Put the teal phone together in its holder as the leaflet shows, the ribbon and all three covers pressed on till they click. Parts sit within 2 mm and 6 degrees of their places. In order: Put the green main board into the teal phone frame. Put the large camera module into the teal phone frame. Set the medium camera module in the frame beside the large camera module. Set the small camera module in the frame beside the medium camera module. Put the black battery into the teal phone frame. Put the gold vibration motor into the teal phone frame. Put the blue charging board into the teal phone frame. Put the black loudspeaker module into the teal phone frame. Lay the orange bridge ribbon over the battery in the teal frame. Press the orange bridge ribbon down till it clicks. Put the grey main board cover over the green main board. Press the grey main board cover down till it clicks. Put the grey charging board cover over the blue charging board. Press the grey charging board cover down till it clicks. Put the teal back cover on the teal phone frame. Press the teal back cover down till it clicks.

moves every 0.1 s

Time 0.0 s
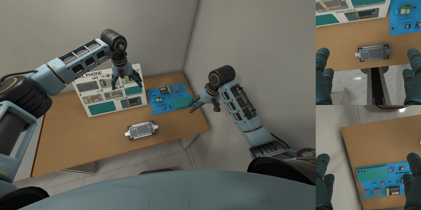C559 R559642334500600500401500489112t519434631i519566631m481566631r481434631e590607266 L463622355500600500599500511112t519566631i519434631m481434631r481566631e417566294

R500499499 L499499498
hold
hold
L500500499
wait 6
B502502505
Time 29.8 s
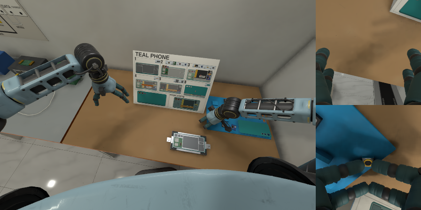C559 R570666325488598518417500445005t519489609i519511609m481507609r481493609e619560278 L450620332500600500599500511112t519566631i519434631m481434631r481566631e394566279

Rt500505498i500495497m500498497r500502497
R500498499
R500496499
R499492499i500495497m500498499
R499488499
R499485499t500502499i500496498m500499500r500501500
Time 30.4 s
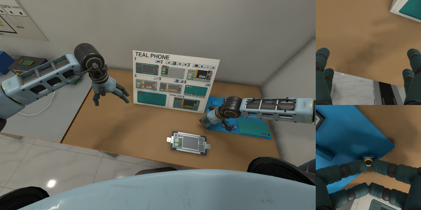C559 R570664325488598518417500445005t519490609i519511609m481507607r481494607e619560277 L450620331500600500599500511112t519566631i519434631m481434631r481566631e394566279

R500484499
R500486499
hold
hold
hold
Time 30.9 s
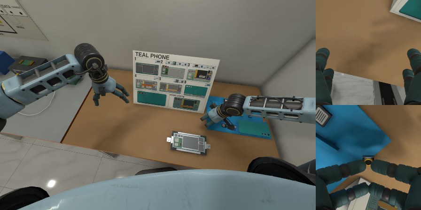C559 R570660325488598518417500445005t519490609i519511609m481507608r481493608e621558275 L450620332500600500599500511112t519566631i519434631m481434631r481566631e394566279

R499499499
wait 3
R499497499
R496495498500502500500
R482490492498508500500
R464488485496516500500
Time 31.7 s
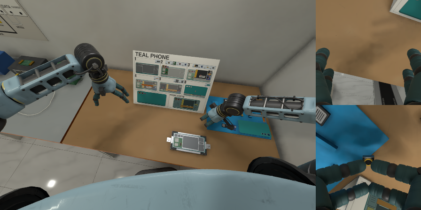C559 R569659325489598518415500447005t519490609i519511609m481507608r481493608e621558275 L450620332500600500599500511112t519566631i519434631m481434631r481566631e394566279

R443488477493526501500
R427491472492534502500e473512541
R417497468491539504500
R414503467491541505500t500503498
R420509468492539506500i500495498m500498499r500502499
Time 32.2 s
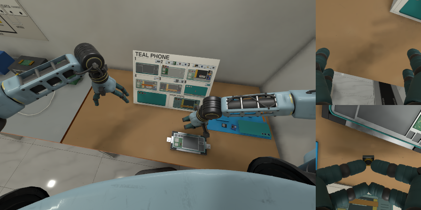C559 R543656315492599512401494486005t519490609i519511609m481507608r481493608e611563289 L450620332500600500599500511112t519566631i519434631m481434631r481566631e394566279

R430512471493534506500i500495497m500498498r500502498
R452513479495524505500t500504498m500497498r500503498
R473512488497514503500i500494496
R490509495
R498507499t500503498i500495497m500498499r500502499
